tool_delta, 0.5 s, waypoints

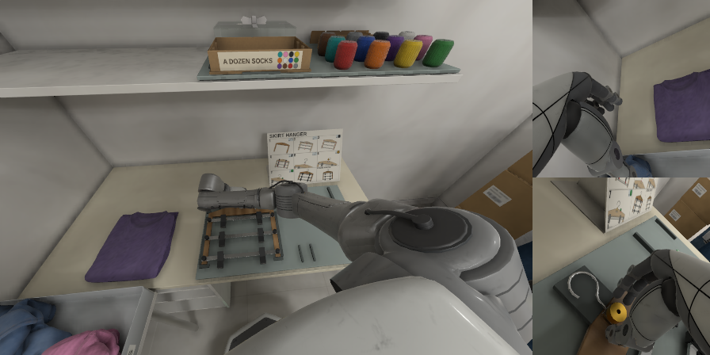R -125 730 525, 1 100 0, 94 -1 34, 38, tips 14 24 134, 26 79 135, 6 78 135, -11 44 66. L -603 364 92, 0 100 0, 48 0 -88, 104, tips 9 10 133, 25 -112 135, 6 -113 135, -11 -113 131. Base. Head -29 46. Camera 1536, 0 72 70, 100 0 0

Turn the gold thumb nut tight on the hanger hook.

R501501501501500384497t500500500i500499500m501499500r500500505 L500500500500500500500 B500500500
